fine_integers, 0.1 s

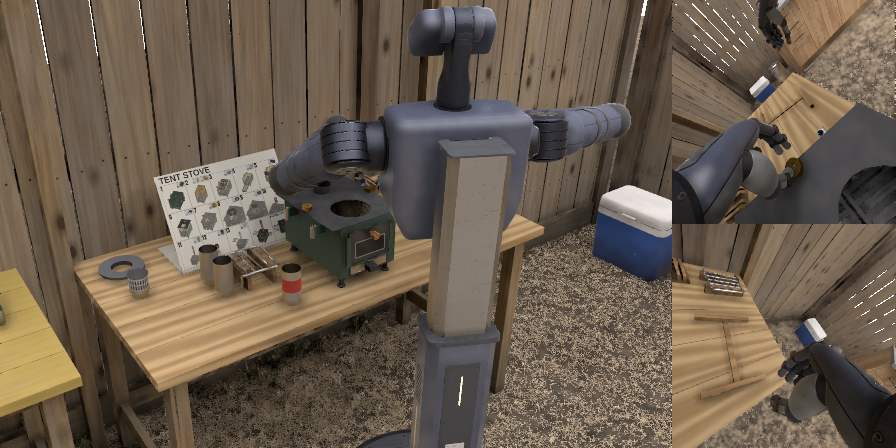R 564 -323 978, 1 0 -100, 87 -50 1, 28, tips 15 25 124, 21 68 125, 4 69 125, -13 69 122, -28 71 109. L 601 48 950, 2 -1 -100, -29 96 -2, 27, tips 12 -31 121, 24 -74 126, 6 -73 125, -10 -41 64, -22 -39 59. Base. Camera -1336 480 1836, 88 -15 -46, -16 -99 1
56416,-32289,97752,27168,15741,183,2806,1474,2543,12412,2080,6846,12497,424,6851,12504,-1265,6890,12191,-2755,7101,10934,60094,4790,94982,-4571,30887,-217,2724,1156,-3136,12103,2404,-7389,12577,623,-7331,12522,-991,-4056,6380,-2156,-3920,5891,0,0,0

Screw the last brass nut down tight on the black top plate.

56401,-32135,97847,27153,15733,170,2788,1488,2529,12412,2077,6852,12495,420,6837,12574,-1281,6947,12138,-2763,7111,10957,59746,5498,93870,-7007,30549,-3,6153,2456,364,12303,2390,-7346,12589,627,-7342,12519,-991,-4061,6515,-2137,-3936,5998,1,0,8
